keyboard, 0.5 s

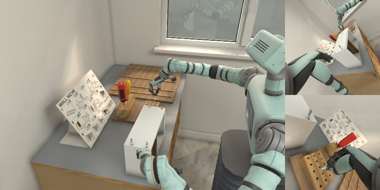R 63 741 1216, 0 100 0, -100 0 -9, 0, tips 12 34 103, 20 46 105, 5 45 104. L -3 677 593, -9 97 24, 34 26 -90, 81, tips 12 10 103, 20 -89 104, 5 -90 106. Base. Camera 912, -1 52 85, 100 2 0

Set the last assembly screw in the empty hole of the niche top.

R> d3 r99 s19
